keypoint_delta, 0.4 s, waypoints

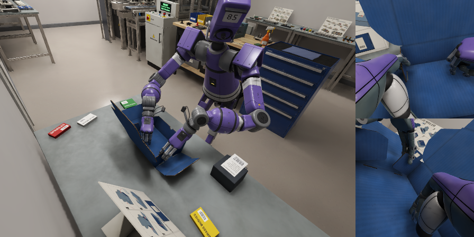R -86 725 658, 1 95 -30, 2 -30 -95, 0, tips 21 44 80, 17 48 124, 6 43 75, -10 40 66. L 33 675 608, -19 92 36, 61 -18 77, 96, tips 15 36 106, 23 -125 110, 1 -129 108, -13 -131 104. Base. Camera 739, 6 63 77, 100 -10 0

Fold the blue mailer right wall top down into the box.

R500515497500501506500502506t500500500i498511503r500500500 L498509497504493506504501508t500500500i491496497m507505503r500500500 B500500500
